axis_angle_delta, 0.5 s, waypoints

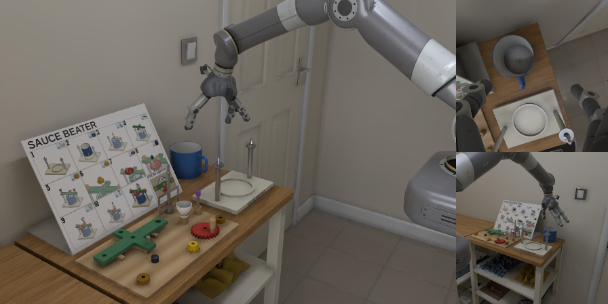R 841 -51 198, 31 -6 -95, -31 -95 -4, 129, tips 0 -78 176, 30 125 157, 0 75 178, -30 125 157. Camera -42 1059 669, 54 -75 -38, -80 -60 3

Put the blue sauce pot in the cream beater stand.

position: 6.6 3.2 -7.1; rotation: -0.32 -0.33 -0.89 26.7; gripper: 13.0; thumb: 0.0 -0.1 0.0; index: 0.0 0.0 0.0; middle: 0.0 0.0 0.0; ring: 0.0 0.0 0.0
